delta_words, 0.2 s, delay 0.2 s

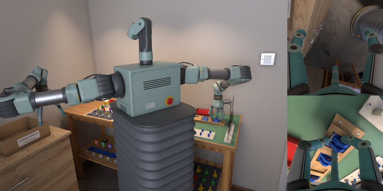R 514 611 1327, 0 100 0, -47 0 -88, 35, tips 0 -25 146, 23 12 146, -23 11 146. L -551 408 993, 0 100 0, 86 0 52, 142, tips 0 82 147, 71 -41 147, -71 -41 147. Base. Camera 1446, -1 30 96, 100 5 0

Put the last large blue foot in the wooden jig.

R up 65 near 1 open 6t500498500i501503500m498504501 L right 0 B500500500
